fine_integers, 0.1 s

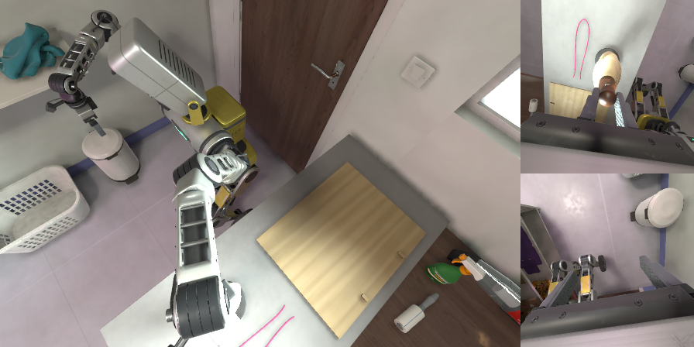R 327 -332 962, 0 0 -100, 0 -100 0, 110. L 334 522 1245, 0 0 -100, 2 -100 0, 28. Base. Camera 295 549 1827, -35 -30 -89, -75 66 8
32726,-33167,96187,-31414,0,-2,11000,33397,52244,124536,-31410,-318,-11,2777,0,0,0

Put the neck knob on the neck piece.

32725,-33169,96186,-31415,0,-2,11000,33214,52288,124534,-31414,-307,-9,7,5,-4,-1
